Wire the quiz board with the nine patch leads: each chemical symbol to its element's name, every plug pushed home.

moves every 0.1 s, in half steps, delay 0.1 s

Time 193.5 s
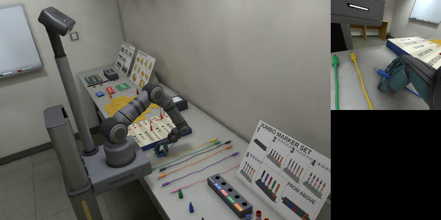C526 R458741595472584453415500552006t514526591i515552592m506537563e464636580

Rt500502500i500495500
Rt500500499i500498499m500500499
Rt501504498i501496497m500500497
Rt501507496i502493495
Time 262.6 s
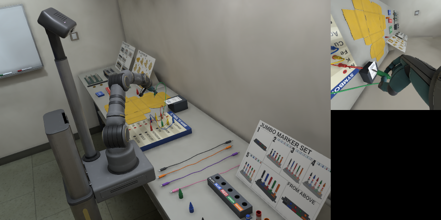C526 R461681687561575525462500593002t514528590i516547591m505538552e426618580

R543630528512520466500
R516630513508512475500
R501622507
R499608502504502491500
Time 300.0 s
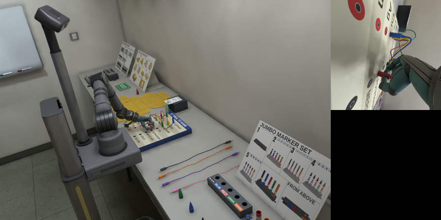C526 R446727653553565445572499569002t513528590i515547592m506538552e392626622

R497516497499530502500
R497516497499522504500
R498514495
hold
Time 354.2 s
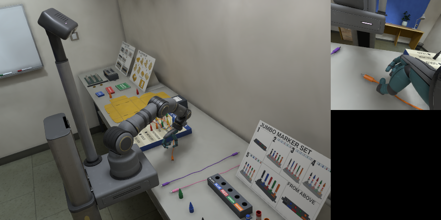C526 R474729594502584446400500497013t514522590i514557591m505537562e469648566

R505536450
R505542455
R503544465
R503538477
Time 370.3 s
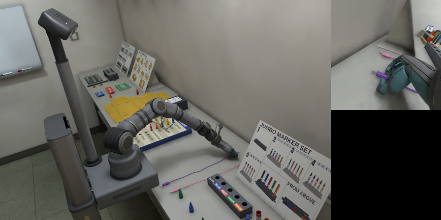C526 R559739577549584522541500409013t514521591i514557591m505536562e466651569

hold
hold
hold
hold
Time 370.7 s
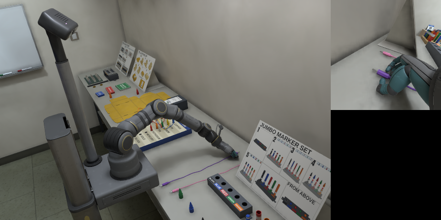C526 R559740577549584522541500409013t514521591i514557591m505536562e467653569

Rt500503500i500498500
Rt500505500i500495500
hold
Ri500495500
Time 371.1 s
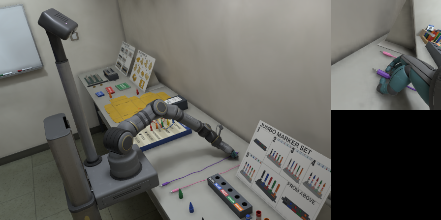C526 R559741577549584522541500409010t514523591i514555591m505536562e467653569

Ri500495500
Rt500501500i500495500
Rt500502500i500495500
Rt500499500i500499500
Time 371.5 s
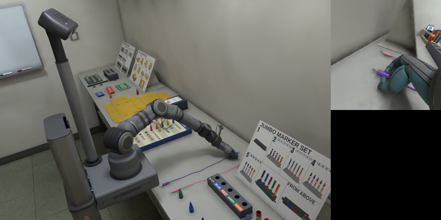C526 R559741577549584522541500409004t514526591i515550592m505536562e467653569

Rt501502498i501497498m500500499
Rt501506496i501494496m500500497
Rt501509495i501492495
Ri501493496m500500497
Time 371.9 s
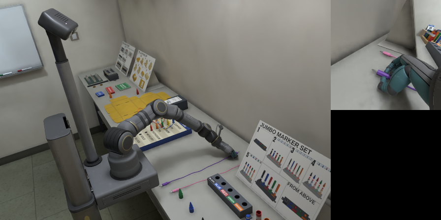C526 R559741577549584522541500409003t515527590i515548591m505536561e467653569

Rt501509497i502492496m500500497
hold
Rm500500497
hold
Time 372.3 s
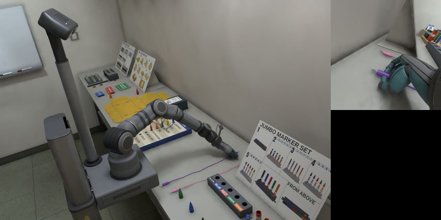C526 R559741577549584522541500409002t515528590i517548591m505536557e467653569

hold
Rm500500498
R501490498t502512494i501488493
R501476498t502514493i501487492m500501498
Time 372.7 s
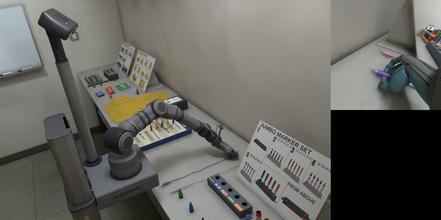C526 R559741577549584522541500409002t514528590i517548591m505536555e467653569

R500454500500498500500t503515492i502486492
R500432500499496502500m500501499
R501406498496488505500
R503382499494478510500t502515492
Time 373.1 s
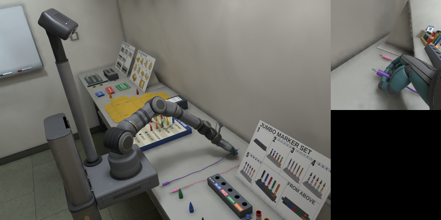C526 R559735577549584523542500409002t515528590i515547591m505537553e466648569

R490366503489464517500
R465360512485452522500
R429374527481442525500
R394398544476434527500
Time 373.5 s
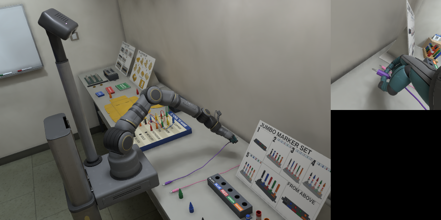C526 R558716578539589526556500417002t515528590i515547591m505538553e463630564

R368428555472426527500
R354450562466420525500e438410445
R347464566461416523500
R341474570456412519500
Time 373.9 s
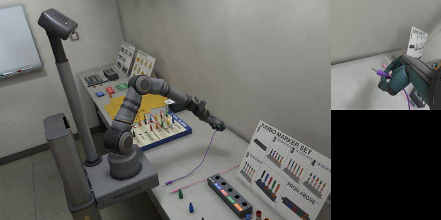C526 R539702585516596523583499444002t515528590i515547591m505538553e453612556

R338480571454410514500
R336486570451406509500
R336490570449404503500
R334494569448404496500
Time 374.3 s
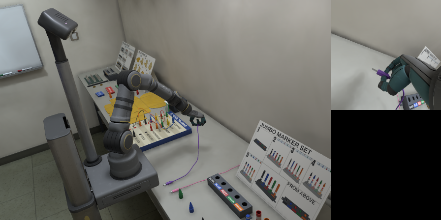C526 R514699596502600503599499489002t515528590i515547591m505538553e444604550

R332498569448404490500
R332500569451404483500
R331502568455404478500
R331502566459406473500
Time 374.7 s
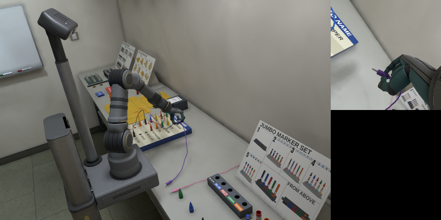C526 R488698607511597477591499541002t515528590i515547591m505538553e435601549

R330504563463408468500
R331504562469410464500
R330506559476412462500
R330506559481416460500
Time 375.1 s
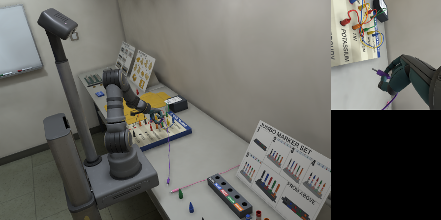C526 R462698617541586470559500581002t515528590i515547591m505538553e427602552

R331508557487422462500
R332510558491426462500
R338514556496434466500
R345520554499440470500
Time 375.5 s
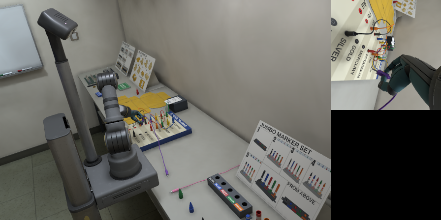C526 R436699628568572487519500598002t515528590i515547591m505538553e418605556

R370536545501450477500
R406558531501462481500
R446576517503474488500
R475582507
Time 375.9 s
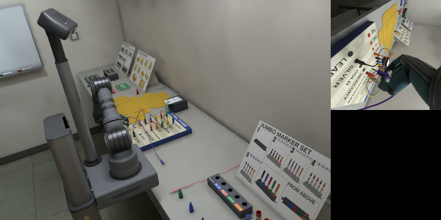C526 R414704636579561508490500599002t515528590i515547591m505538553e409613563

R493576501
R500564500
R503546499
R503526499
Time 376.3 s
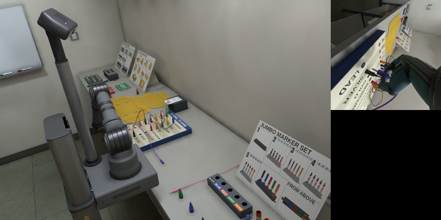C526 R411716637580559513484500599002t515528590i515547591m505538553e405621568

hold
hold
hold
hold
